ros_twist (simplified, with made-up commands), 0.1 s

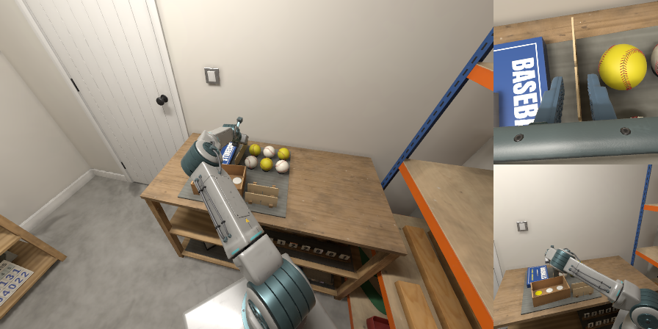R 801 -275 126, 49 -49 -72, -71 -70 0, 26. Base. Head -28 42. Camera -3 111 757, 66 -34 -67, -47 -89 0

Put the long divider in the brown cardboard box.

twist: {linear: {x: -0.004, y: 0.004, z: -0.092}, angular: {x: 0.06, y: -0.03, z: 0.00}}
gripper: {position: 0.026}
cmd_vel: {linear: {x: 0.000, y: 0.000}, angular: {z: 0.00}}
head: {pan: 0.00, tilt: 0.00}
